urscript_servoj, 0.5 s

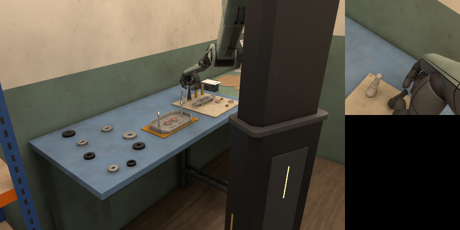R joints 26 39 48 35 -71 -55, 730 -173 64, -6 13 -99, 90 43 0, 14, tips 23 33 129, 23 79 130, 8 53 90, -13 48 80. Torso joints 778. Base. Camera -642 552 593, 83 -37 -40, -42 -91 -2
servoj([0.4508, 0.6785, 0.8450, 0.6071, -1.2373, -0.9668])
rq_move(224)
set_thumb([0.023, 0.033, 0.129])
set_index([0.023, 0.079, 0.130])
set_middle([0.008, 0.053, 0.090])
set_ring([-0.013, 0.048, 0.080])
set_torso([0.778])
set_base([0.000, 0.000, 0.0000])

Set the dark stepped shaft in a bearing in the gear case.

rq_move(247)
set_thumb([0.022, 0.039, 0.129])
set_index([0.024, 0.070, 0.131])
set_base([0.000, 0.000, -0.0006])
